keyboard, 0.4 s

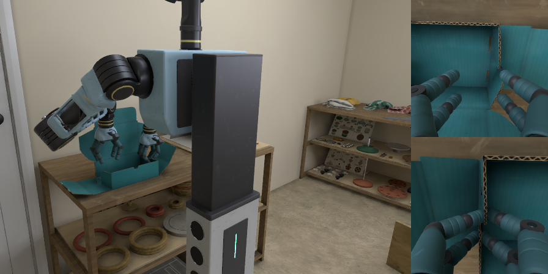R -246 512 1338, -6 100 4, -72 -1 -69, 0, tips 18 1 123, 19 13 129, -19 6 130, -19 -6 130. L -392 453 1204, -4 100 5, -73 1 -69, 50, tips 18 33 131, 19 -33 131, -19 -33 131, -19 33 131. Base. Camera 565, 1 28 96, 100 -2 0

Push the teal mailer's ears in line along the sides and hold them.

R> index 0 0 1 middle 0 0 1 ring 0 -1 1 L> a37 f40 s11 i4 e1 j4
